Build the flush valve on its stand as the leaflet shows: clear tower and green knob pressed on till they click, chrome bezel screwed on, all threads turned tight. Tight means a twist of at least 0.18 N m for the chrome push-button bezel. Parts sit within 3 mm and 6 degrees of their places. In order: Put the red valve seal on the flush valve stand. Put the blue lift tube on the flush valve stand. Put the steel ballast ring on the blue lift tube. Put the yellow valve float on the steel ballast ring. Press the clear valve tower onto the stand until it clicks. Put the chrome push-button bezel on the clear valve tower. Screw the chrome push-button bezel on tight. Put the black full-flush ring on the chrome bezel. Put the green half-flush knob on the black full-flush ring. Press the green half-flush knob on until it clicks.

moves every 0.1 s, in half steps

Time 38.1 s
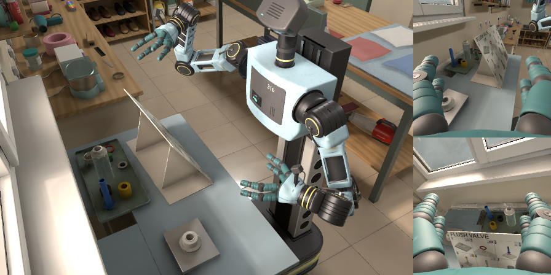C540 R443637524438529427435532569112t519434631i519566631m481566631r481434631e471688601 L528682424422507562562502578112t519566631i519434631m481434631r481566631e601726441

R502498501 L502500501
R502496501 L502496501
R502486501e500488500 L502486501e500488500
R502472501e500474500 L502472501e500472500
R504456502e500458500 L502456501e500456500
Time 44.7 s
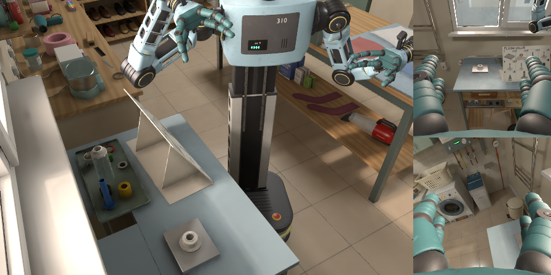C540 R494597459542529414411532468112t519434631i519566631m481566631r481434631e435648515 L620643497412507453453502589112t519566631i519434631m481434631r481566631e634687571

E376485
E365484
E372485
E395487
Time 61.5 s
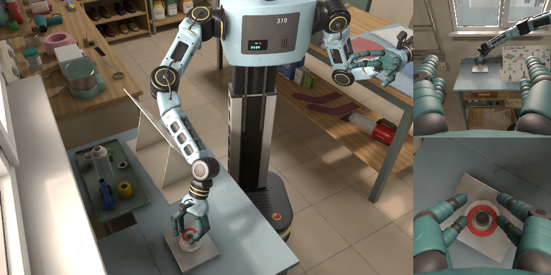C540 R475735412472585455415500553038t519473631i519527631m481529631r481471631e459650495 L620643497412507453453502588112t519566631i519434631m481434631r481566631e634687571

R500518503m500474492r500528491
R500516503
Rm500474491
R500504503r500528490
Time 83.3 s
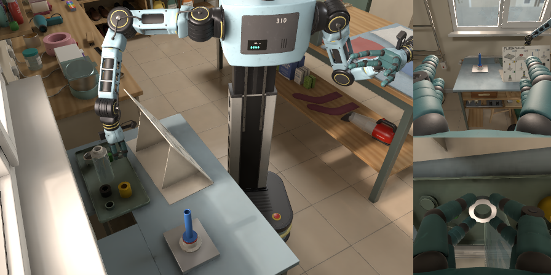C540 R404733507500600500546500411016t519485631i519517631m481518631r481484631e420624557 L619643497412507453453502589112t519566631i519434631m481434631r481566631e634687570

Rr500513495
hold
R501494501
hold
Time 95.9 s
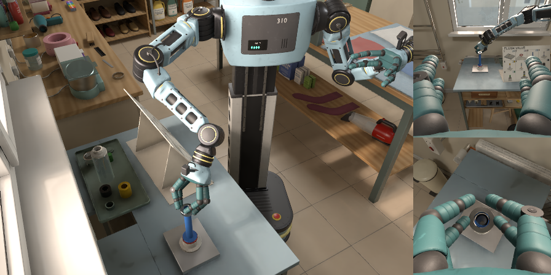C540 R476703413464573442415500553012t519484628i519512628m481524631r481474631e448633497 L620643497412507453453502588112t519566631i519434631m481434631r481566631e634687571

R500540503
R500560503
R500578503
R500592503e532538487
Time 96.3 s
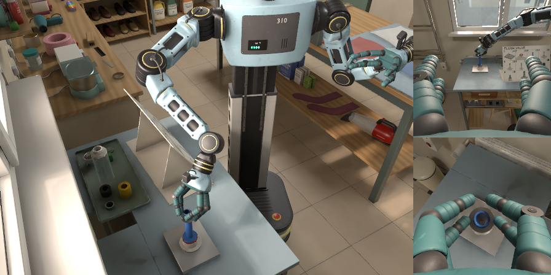C540 R476712413464573442415500553012t519484628i519512628m481524631r481474631e450637496 L620643497412507453453502588112t519566631i519434631m481434631r481566631e634687571

R500598503
R500592503
R499582504
R500564506
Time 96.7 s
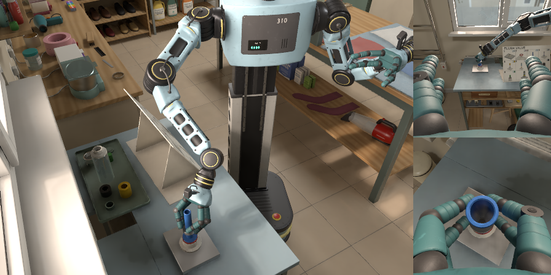C540 R476727413463573442415500553012t519484628i519512628m481524631r481474631e456644494 L620643497412507453453501588112t519566631i519434631m481434631r481566631e634687571

R500546503
R500526503
hold
hold
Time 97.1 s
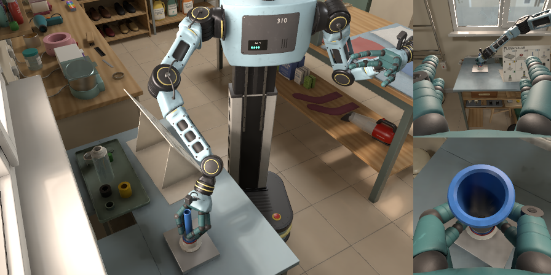C540 R476733413464573442415500553012t519484628i519512628m481524631r481474631e459647494 L620643497412507453453502588112t519566631i519434631m481434631r481566631e634687571

hold
hold
Rt500498500i500502500m500490497r500511497
Rt500492502i500510502m500497499r500504499
Rt500486502i500518503m500506500r500496500
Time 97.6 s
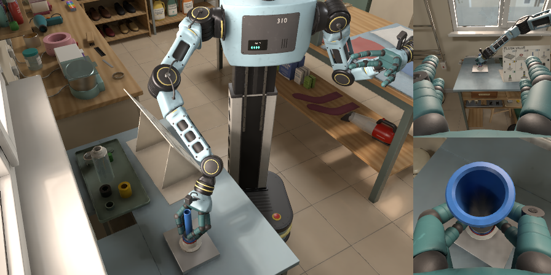C540 R476733413464573442415500553018t519481629i519515628m481525631r481474631e459647494 L620643497412507453453502588112t519566631i519434631m481434631r481566631e634687571

Rt500486502i500518503m500508500r500493500
Rm500508500r500492500
Rm500505500r500495500
Ri500503500
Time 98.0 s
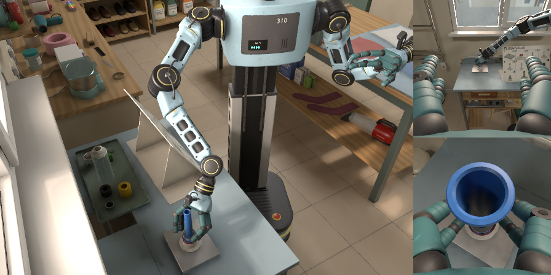C540 R476733413464573442415500553049t519467631i519532631m481533631r481467631e459647494 L620643497412507453453502588112t519566631i519434631m481434631r481566631e634687571

hold
hold
R500500503
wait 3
R499480501t500496500i500504500m500503500r500497500
R499460501
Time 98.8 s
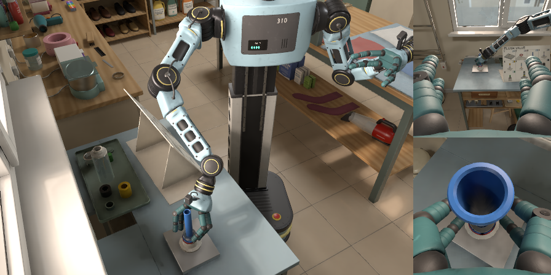C540 R476732413464573442415500553053t519465631i519535631m481534631r481466631e459647494 L620643497412507453453501588112t519566631i519434631m481434631r481566631e634687571

R499426501i500503500
R500400500t500499500
R499378501
R497370503501502499500
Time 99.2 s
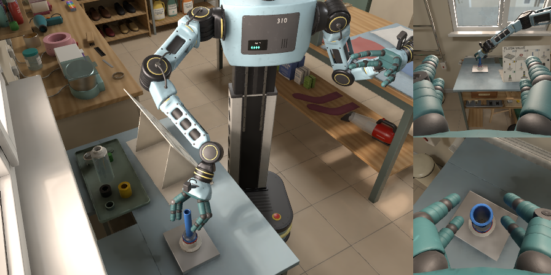C540 R476716413464573441415500552057t519463631i519536631m481536631r481464631e453640495 L620643497412507454454502589112t519566631i519434631m481434631r481566631e634687571

R492382509501508499500
R485402516503516500500
R473430527503528500500e486468506
R462452536503538500500e490476504
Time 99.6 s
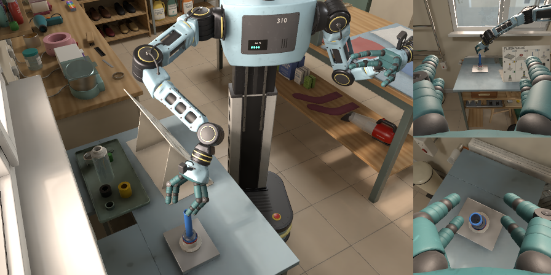C540 R473701415459573446420500560057t519463631i519536631m481536631r481464631e447633497 L620643497412507454453502589112t519566631i519434631m481434631r481566631e634687571

R454472544503546497500
R451486547503550497500
R447496549503552497500
R445504550503554497500
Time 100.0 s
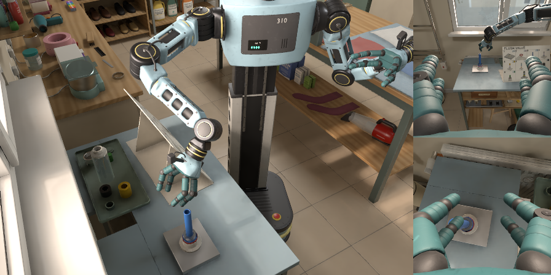C540 R465699423448575459439501579057t519463631i519536631m481536631r481464631e445631499 L620643497412507453453502589112t519566631i519434631m481434631r481566631e634687571

R444508551503554497500
R445512553503554497500
R444516554503552497500
R442518553501552499500
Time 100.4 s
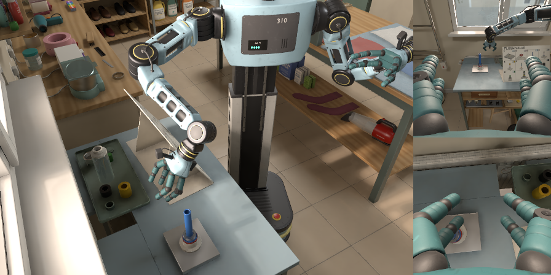C540 R455701431440577477464500593057t519463631i519536631m481536631r481464631e444632500 L620643497412507453453502589112t519566631i519434631m481434631r481566631e634687571

R442522553503552497500
R442524553503552497500
R442524553501552496500
R441526554500552497500
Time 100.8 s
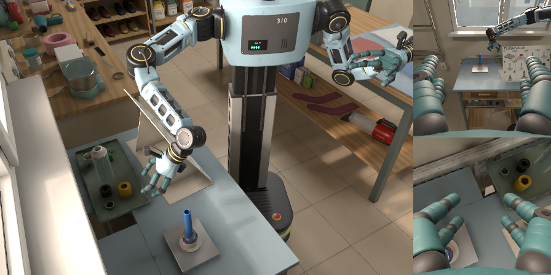C540 R446705440438578495493500600057t519463631i519536631m481536631r481464631e442634502 L620643497412507453453502588112t519566631i519434631m481434631r481566631e634687571

R443528556500552497500
R440530556500552497500
R441534557500552497500
R440534556499550496500
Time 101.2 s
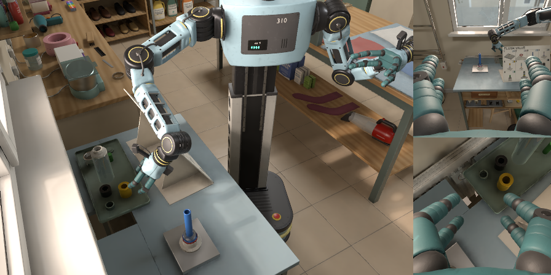C540 R436711449440579513522500598057t519463631i519536631m481536631r481464631e440636505 L620643497412507453453502588112t519566631i519434631m481434631r481566631e634687571

R438538557499550496500
R437538559499550496500
R437542561499552496500
R437544561499552496500
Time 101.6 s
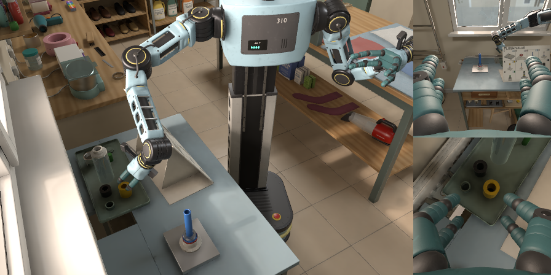C540 R426717458448581529549500587057t519463631i519536631m481536631r481464631e437638508 L620643497412507453453502588112t519566631i519434631m481434631r481566631e634687571

R437550561497552497500
R436554563497550497500
R441558560497546497500
R450558554497540497500
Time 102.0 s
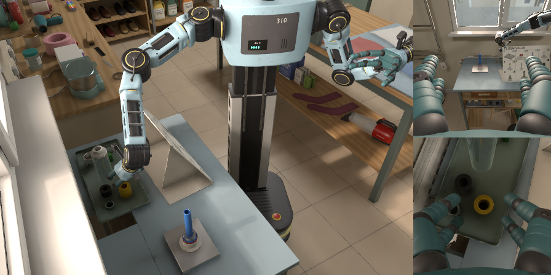C540 R416726468460582541571499571057t519463631i519536631m481536631r481464631e436642511 L620643497412507453453502588112t519566631i519434631m481434631r481566631e634687571

R464552543496530499500
R476544530497520500500
R489528517
hold
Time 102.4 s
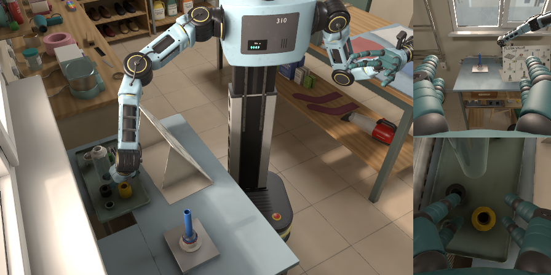C540 R412734472465583544579500562057t519463631i519536631m481536631r481464631e437645512 L620643497412507453453502588112t519566631i519434631m481434631r481566631e634687571

hold
hold
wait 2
R504508504
R506518506
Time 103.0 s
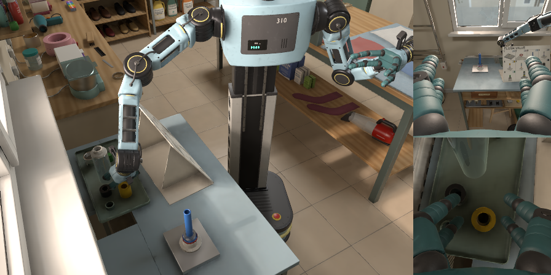C540 R412734472465583544578500562057t519463631i519536631m481536631r481464631e437646512 L620643497412507453453502588112t519566631i519434631m481434631r481566631e634687571

R506530506
R503536503
R501534501
R500528503
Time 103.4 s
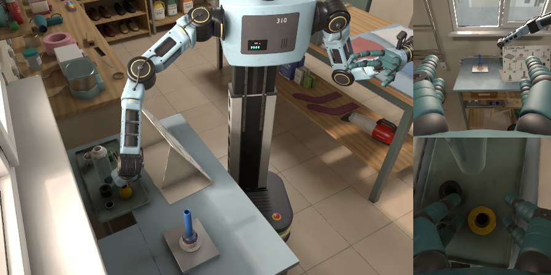C540 R412740473465583545579500562057t519463631i519536631m481536631r481464631e439649510 L620643497412507453453502588112t519566631i519434631m481434631r481566631e634687571

R500516503
hold
R501502501
hold
hold
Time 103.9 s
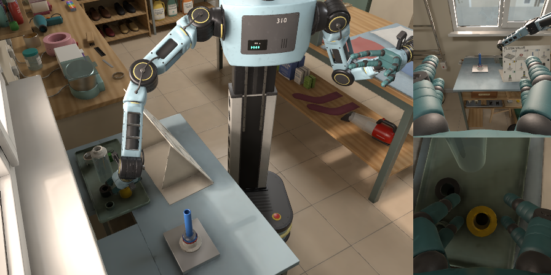C540 R412742473465583544578500562057t519463631i519536631m481536631r481464631e441651509 L620643497412507453453502588112t519566631i519434631m481434631r481566631e634687571

hold
Rt500512500i500488500m500489500r500512500
R500498503t500503500i500495500m500495500r500505500
Rt500503500
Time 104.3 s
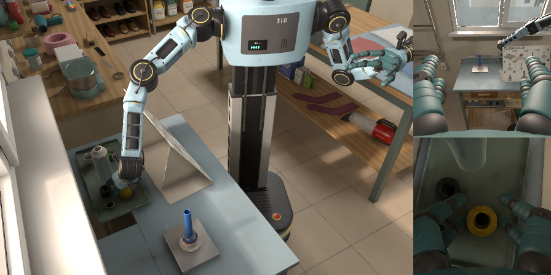C540 R412742473465583544578500562045t519469631i519530631m481530631r481470631e441651509 L620643497412507453453502588112t519566631i519434631m481434631r481566631e634687571

Rt500505500i500495500m500495500r500505500
Rt500505500r500505500
Rt500505500i500495500
Rt500501499i500497499
Rt500504498i500494498m500492498r500508498
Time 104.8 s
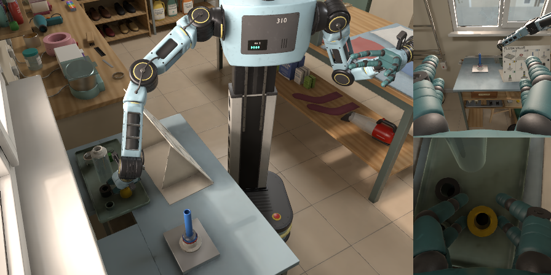C540 R412742473465583544578500562035t519474631i519525631m481528631r481472631e441651510 L620643497412507453453502588112t519566631i519434631m481434631r481566631e634687571

Rt500507498i500489497m500487497r500513497
Rm500487497r500513497
hold
Rt500495502i500507502m500497500r500503500
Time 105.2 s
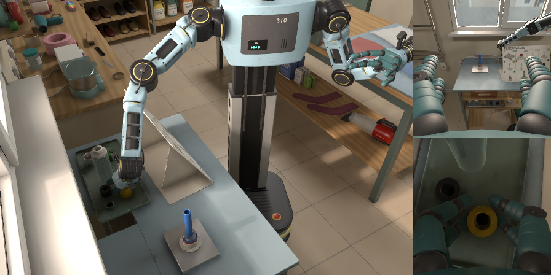C540 R412742473465583544578500562019t519481629i519516628m481527631r481473631e441651510 L620643497412507453453502588112t519566631i519434631m481434631r481566631e634687571

R501490501
R504474499500498500500m500496500r500504500
R513454490500492500500m500495500r500505500
R528438477500480500500m500494500r500506500e477458503
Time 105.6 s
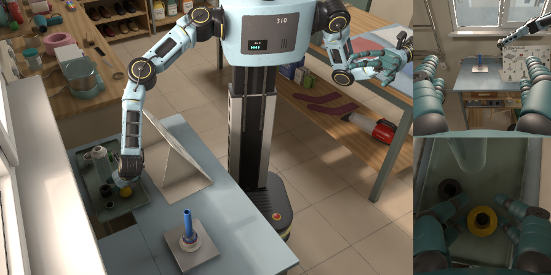C540 R413739472464583544578500563032t519475631i519524631m481528632r481472632e439648510 L620643497412507453453502589112t519566631i519434631m481434631r481566631e634687571

R542430463500468500500
R555428453500460500500m500493499r500507499
R560432447500454500500
R563436444501452499500m500492498r500508498
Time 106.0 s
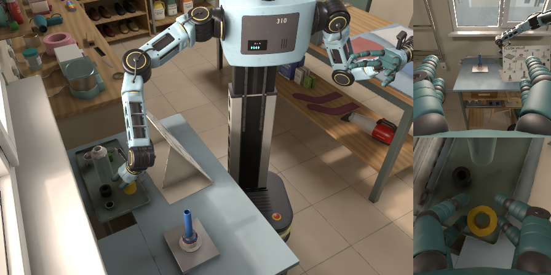C540 R420728465456583535564500577033t519475631i519524631m481527632r481472632e436642510 L620643497412507453453502589112t519566631i519434631m481434631r481566631e634687571

R563440444501452499500
R562444443500452500500m500491498r500509498
R560446444500452500500
R560450444500450500500m500490497r500510497
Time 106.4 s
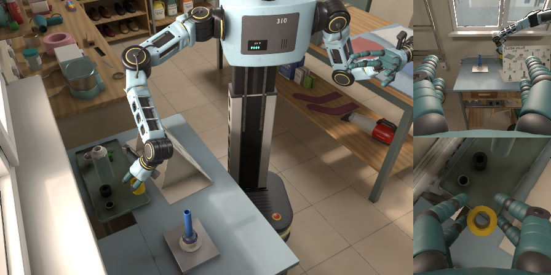C540 R430718456449583522540500592033t519475631i519524631m481527632r481473632e437638508 L620643497412507453453502589112t519566631i519434631m481434631r481566631e634687571

R560450447500450500500
R560454447500450500500m500489497r500511497
R559456449500452500500
R556456449500452500500r500512497
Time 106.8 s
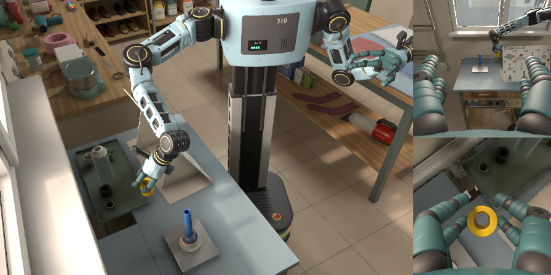C540 R440711447444583507513500599033t519475631i519524631m481527631r481473631e439636506 L620643497412507453453502588112t519566631i519434631m481434631r481566631e634687571

R555458450500452500500m500488497
R555458450500450500500r500513497
R555462450500450500500m500487497
R555462450500450500500r500514497
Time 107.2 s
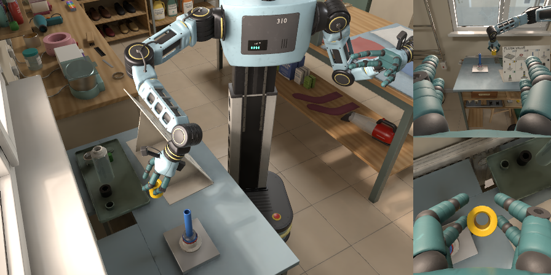C540 R449704438444583492486499599033t519475631i519524631m481527631r481473631e441633503 L620643497412507453453502588112t519566631i519434631m481434631r481566631e634687571

R553464451499452499500m500486496r500514496
R552466453499452499500
R550468451499452499500r500515496
R552470453500450500500m500485496
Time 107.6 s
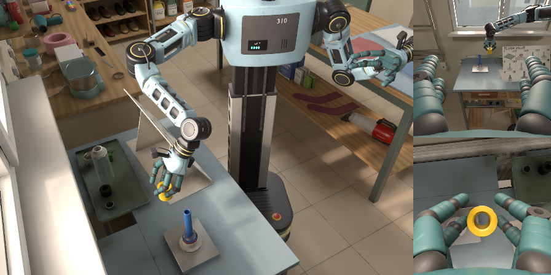C540 R458699429449583478459500591033t519475631i519524631m481527631r481473631e442631501 L620643497412507453453502588112t519566631i519434631m481434631r481566631e634687571

R550470451500450500500r500516496
R551472454500450500500m500484496e513484487
R549474453499450499500
R548478454499450499500r500517496
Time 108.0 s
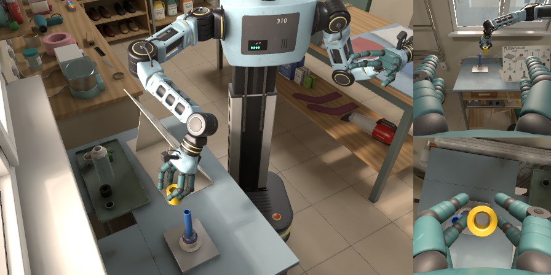C540 R466694421457583465436499577033t519475631i519524631m481527631r481473631e444629499 L620643497412507453453502588112t519566631i519434631m481434631r481566631e634687571

R545484457499454499500m500483495r500517495
R541490461499458499500r500518495
R534500469499466499500m500482495
R525510477499474499500
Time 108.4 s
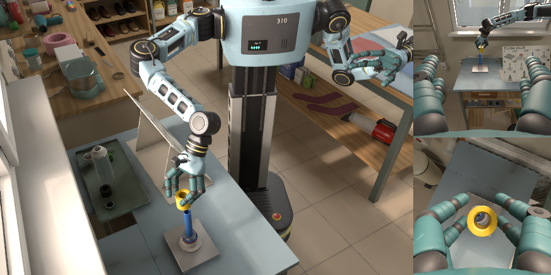C540 R474693414467583455419499559033t519475631i519524631m481527631r481473631e446629498 L620643497412507453453502588112t519566631i519434631m481434631r481566631e634687571

R515512487499484499500r500519495
Rm500481495
R503504500
Rr500520494
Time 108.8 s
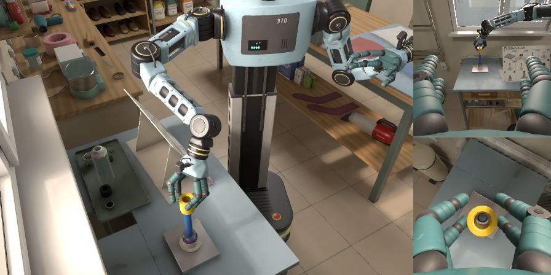C540 R476694412470583453415500553033t519475631i519524631m481527631r481473631e447629497 L620643497412507453453502588112t519566631i519434631m481434631r481566631e634687571

Rm500480494
hold
R499500501m500479494r500521494
R496506501
R494516500r500522493
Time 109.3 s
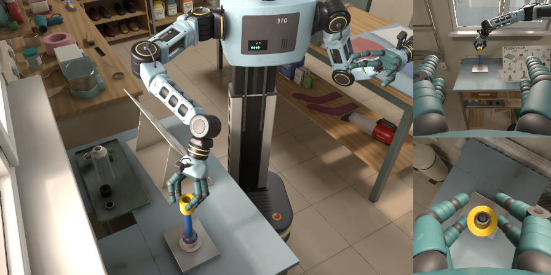C540 R476695412471583452415500553033t519475631i519524631m481527631r481473631e447629497 L620643497412507453453502588112t519566631i519434631m481434631r481566631e634687571

R494520500m500478494
R497522500
R499528501m500478493r500523493
R500540503m500477493
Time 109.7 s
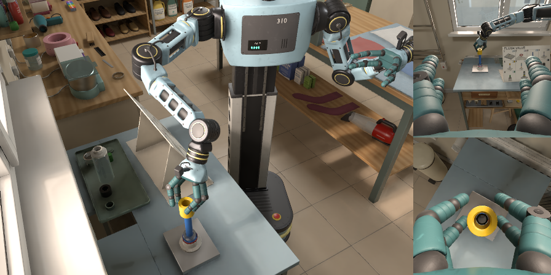C540 R475698412471583452415500553033t519475631i519524631m481526632r481473631e447631497 L620643497412507453453502588112t519566631i519434631m481434631r481566631e634687571

R500560503
R500578503
R497590503r500524492
R500592503499498501500m500476492
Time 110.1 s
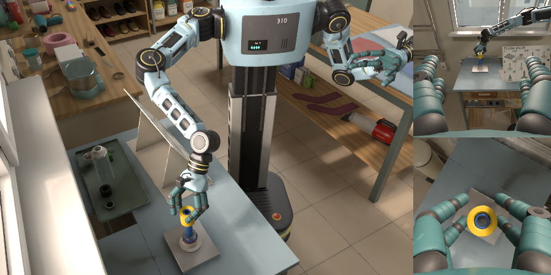C540 R475710412470583453415500553033t519475631i519524631m481526632r481474631e450636496 L620643497412507453453502588112t519566631i519434631m481434631r481566631e634687571

R500584503r500525492
R501570504
R500550503m500475492
R499534504m500475491r500526491
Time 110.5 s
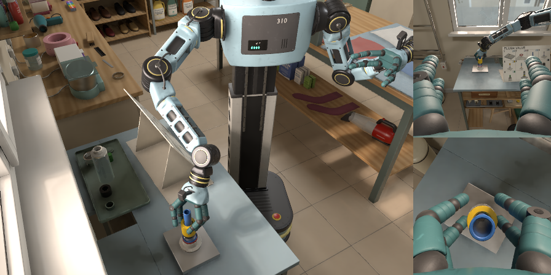C540 R475721412470583452415500553033t519475631i519524631m481526632r481474631e454642495 L620643497412507453453502588112t519566631i519434631m481434631r481566631e634687571

hold
R500508503m500474491
hold
Rr500527491
Rm500473490r500527490
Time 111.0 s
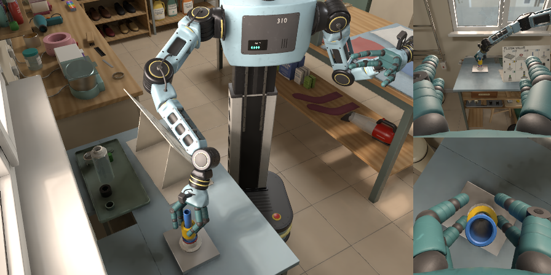C540 R475725412470583452415500552033t519475631i519524631m481526632r481474631e455643495 L620643497412507453453502588112t519566631i519434631m481434631r481566631e634687571

hold
Rt500490500i500511501m500483494r500517494
Ri500511500m500485494r500515494
Ri500509500m500486494r500514495
Rm500488495r500512495
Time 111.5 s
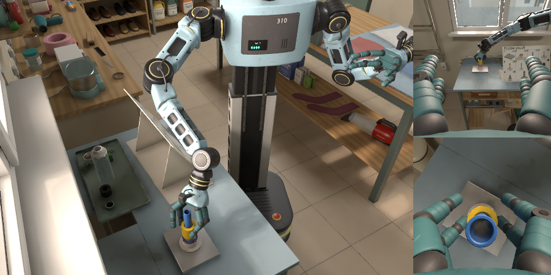C540 R475725412470583452415500552051t519466631i519533631m481527630r481473630e455643495 L620643497412507453453502588112t519566631i519434631m481434631r481566631e634687571

Rm500489496r500511496
Rm500491497r500509497
Rm500492498r500508498
Rm500493498r500506498
Rm500495499r500505499
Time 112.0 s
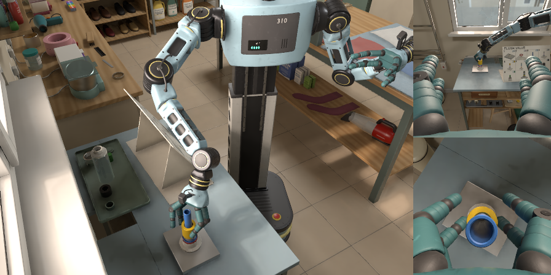C540 R475725412470583452415500552053t519465631i519535631m481528630r481472630e455643495 L620643497412507453453502588112t519566631i519434631m481434631r481566631e634687571

Rm500496499r500504499
Rm500498500r500502500
Rm500499500r500501500
Rm500500501r500500501
Rm500502501r500499501
Rm500503501r500498501
Rm500504501r500496501
Rm500505500r500495500
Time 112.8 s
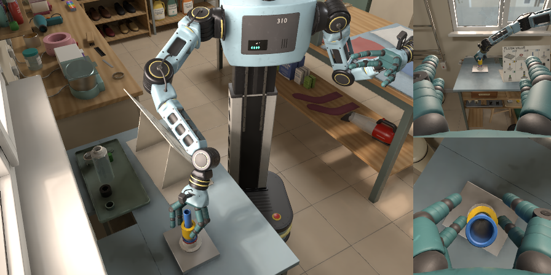C540 R475725412470583452415500552053t519465631i519535631m481531631r481469631e455643495 L620643497412507453453502588112t519566631i519434631m481434631r481566631e634687571

Rm500504500r500495500
R500496503t500498500i500502500m500504500r500495500
R500480503r500497500
R500460503e490476499
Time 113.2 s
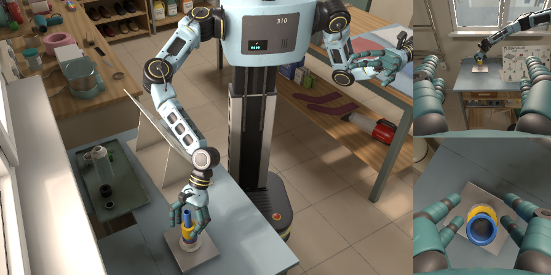C540 R475723412470583452415500552056t519464631i519536631m481535631r481464631e454643495 L620643497412507453453502589112t519566631i519434631m481434631r481566631e634687571

R499430501
R499406504m500501500
R493390510500502500500
R485388521500504500500
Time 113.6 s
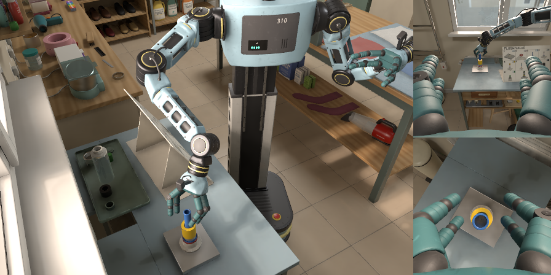C540 R475709412470582452415500553057t519464631i519536631m481536631r481464631e450636496 L620643497412507454454502589112t519566631i519434631m481434631r481566631e634687571

R462396544500510500500
R440410567499514501500
R419430586499518501500
R406448596497520503500
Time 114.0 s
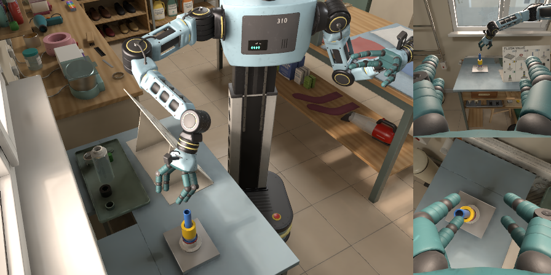C540 R465695422467582453419501558057t519464631i519536631m481536631r481464631e439629504 L620643497412507454454502589112t519566631i519434631m481434631r481566631e634687571

R396466600499522504500
R395476601499524504500
R393486603499524504500
R393490603499524504500
